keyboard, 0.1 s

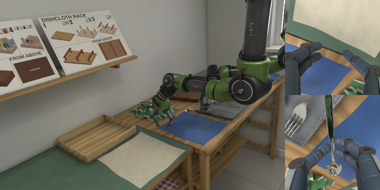R 290 570 1204, -18 98 -1, 5 0 -100, 4, tips 0 -11 145, 12 11 146, -12 9 147. L 38 531 980, 0 100 0, -90 0 43, 39, tips 0 29 145, 12 -28 147, -12 -28 147. Base. Camera 635, -4 35 94, 99 12 0

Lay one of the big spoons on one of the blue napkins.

R> a11 f2 s4 q3 x4
